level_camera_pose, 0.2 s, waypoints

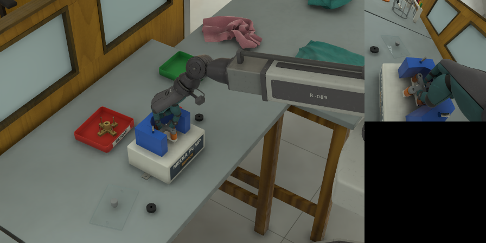R -75 1207 1307, 0 100 0, -99 0 -15, 3, tips 16 30 122, 16 63 122, 7 32 70, -8 29 64, -17 31 56. Base. Camera 1337, -1 67 74, 100 2 0
R481802577500600500401500485003t500500500i500500500m500500500r500500500l500500500 B500500500

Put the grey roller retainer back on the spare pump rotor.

R481802577499600500401500486008t500497500i500504500l501500500
